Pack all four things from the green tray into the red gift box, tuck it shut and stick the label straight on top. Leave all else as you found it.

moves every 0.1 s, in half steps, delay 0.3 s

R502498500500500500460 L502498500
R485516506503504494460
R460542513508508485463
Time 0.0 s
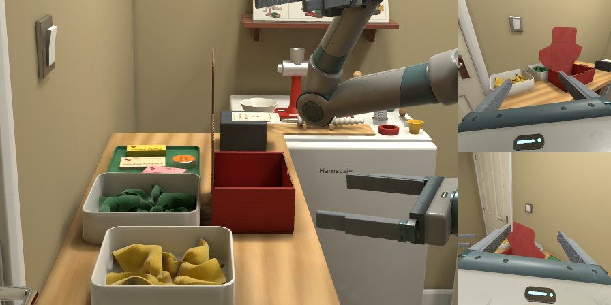C518 R525545637424507435435505576128e557614717 L540603517410507543543489590128e674608444

R435568520511512475500
R418584526514516469500 L502498502
R410594529516518466500
R408598529516520464500
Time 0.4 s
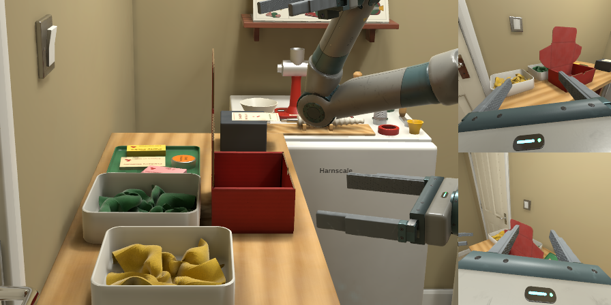C518 R519551638423514438438507579082e558615718 L540603517410507544543489590128e674608444

R410598529517520462500
R410598529517520462500
R412596532519520460500
R412598532519520460500e485476492
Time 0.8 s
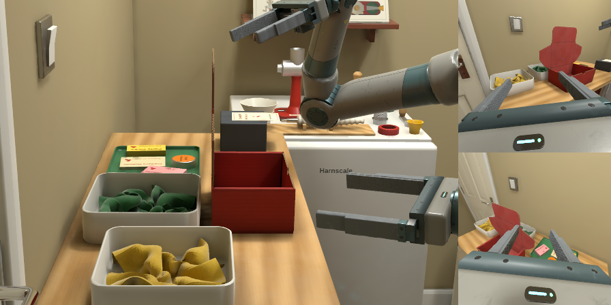C518 R503567642422536449449511585082e559616719 L540603517410507543543489590128e674608444

R414598530519522458500e479464489
R416598528521522458500e477452491
R416596528521524456500e470450480
R416596526521524456500e465446472
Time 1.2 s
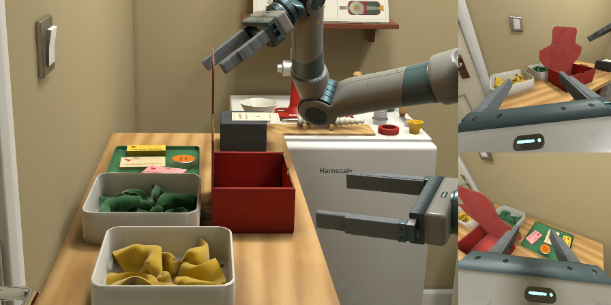C518 R486586648430562464463512592082e557613718 L540603517410507543543489590128e674608444

R418596524519524456500e459448457
R419596520519524458500
R425590519519522460500e454460432
R432584516518520464500e454456428
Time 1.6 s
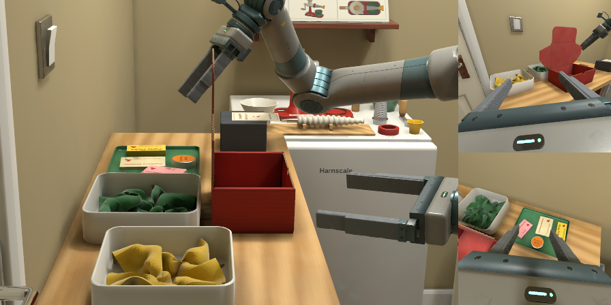C518 R473601651443579480477508597082e552604714 L540603517410507543543489590128e674608444

R448560512513514473500
hold
R490508503
R500498502
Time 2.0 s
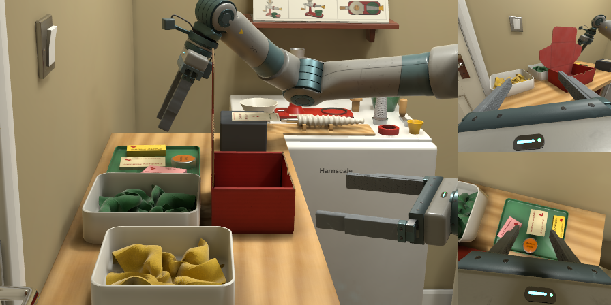C518 R461616654461592495489501599082e545597703 L540603517410507543543489590128e674608444

hold
hold
hold
hold
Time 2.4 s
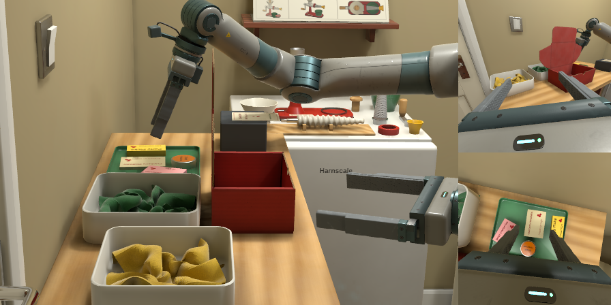C518 R459617654462593496491500600082e544596702 L540603517410507543543489590128e674608444

R502496500
R504494500
hold
hold
R502498500
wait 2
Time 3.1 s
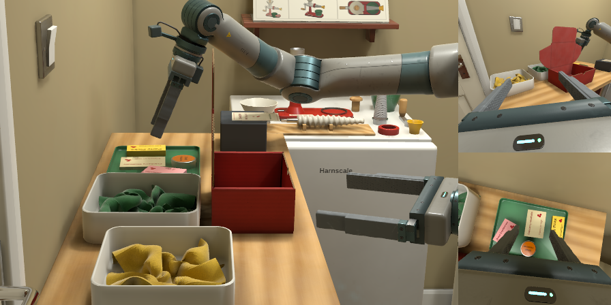C518 R460617654462592496491500600082e544596702 L540603517410507543543489590128e674608444

R494518501
R486538500
R476558501
R474564501
R476560499500500500500
R480554500
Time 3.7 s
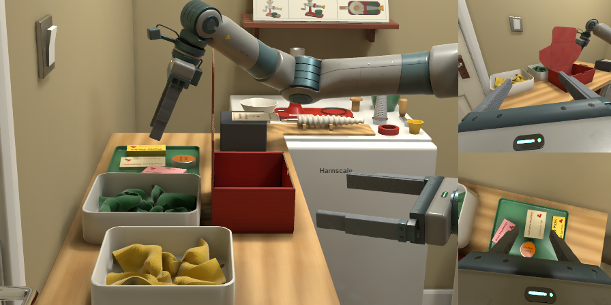C518 R458621654462593496490500600082e544598701 L540603517410507544543489590128e674608444

R482544500
R486538500
R492524501
R496512500
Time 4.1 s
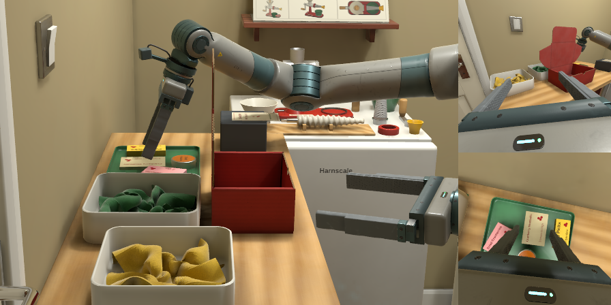C518 R454631654463593496490500600082e545602700 L540603517410507543543489590128e674608444

hold
R502498500500500500497
hold
R502498500500500500497
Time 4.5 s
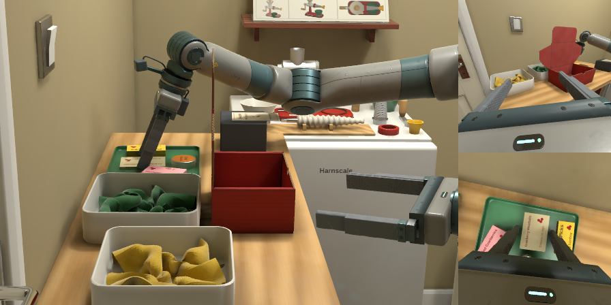C518 R452635654463593496491500600082e545603699 L540603517410507544543489590128e674608444

hold
R502498500500500500497
hold
R502496500500500500497
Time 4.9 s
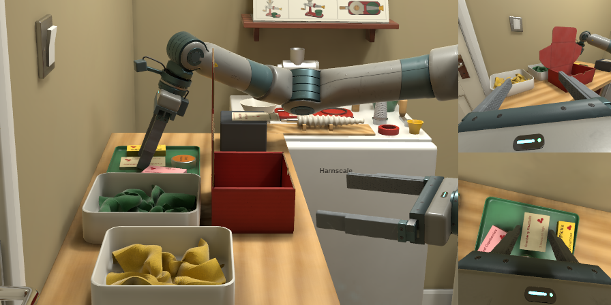C518 R452635654463593496491500600076e545603699 L540603517410507544543489590128e674608444

hold
R502498500500500500497
hold
R502498500500500500497
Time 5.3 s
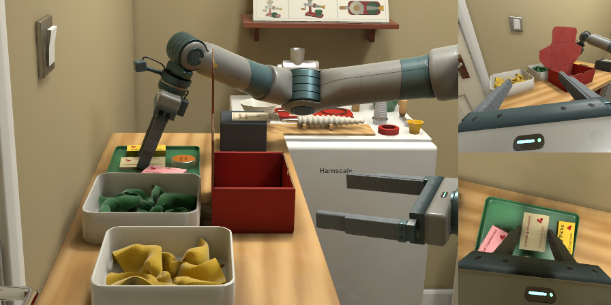C518 R452635654463593496491500600070e545603699 L540603517410507543543489590128e674608444

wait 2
R502470500
R504440500
R514404500
R530388500
R563396500
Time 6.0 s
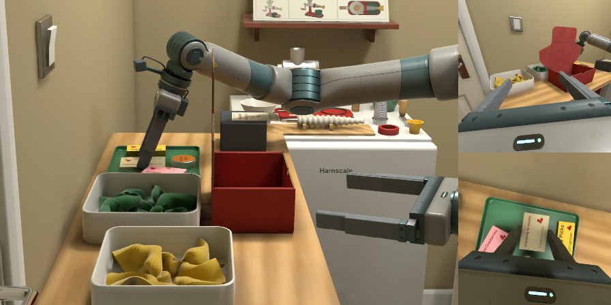C518 R452632654463593496491500600069e544601698 L540603517410507543543489590128e674608444

R593418497500502500500e515468546
R617446496e529468574
R632466494500502500500e538454589
R640480493e543446592
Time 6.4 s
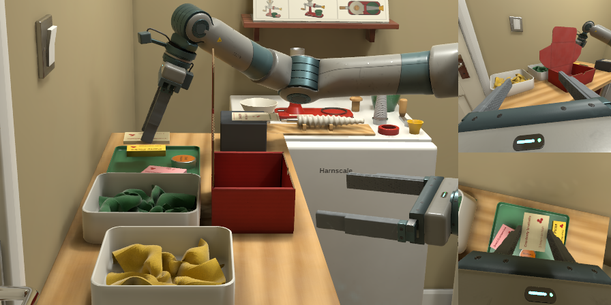C518 R458617653462593496491500600069e544594702 L540603517410507544543489590128e674608444

R642486491500502498500e544444584
R641488485e537446563
R638488474498502496500e527448546
R630490455498502496500e514450520
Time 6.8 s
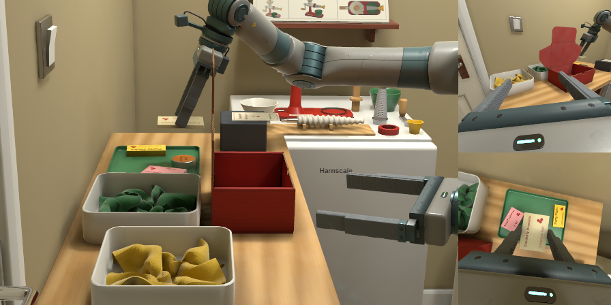C518 R479610652461592497492499600069e551586717 L540603517410507544543489590128e674608444

R619492436498504496500e497446494
R596496409e475444459
R572500388e460444433
R542504374500502498500e447452405
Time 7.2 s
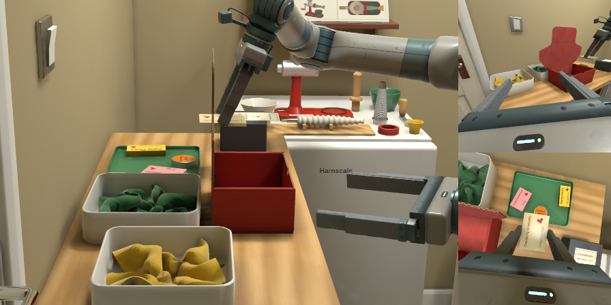C518 R503608646461592498493500600069e554577723 L540603517410507544543490590128e674608444

R516506367e443464388
R498506365498502500500e448460381
R490504364498502500500e453464373
R486500365e459470372
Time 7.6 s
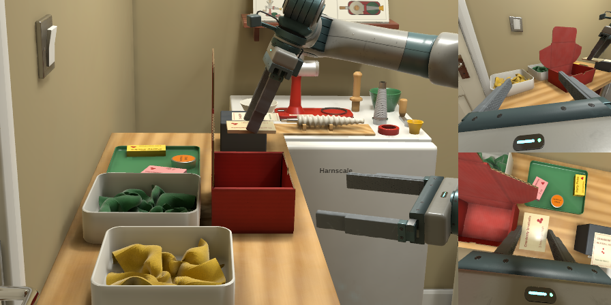C518 R512608629462592498495500600069e547569709 L540603517410507543543489590128e674608444

R484496367
R482494379
R482492397
R488492432
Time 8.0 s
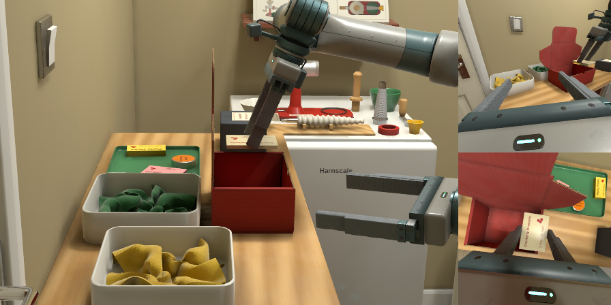C518 R510609603463593499496500600069e540563687 L540603517410507543543489590128e674608444

hold
hold
hold
hold
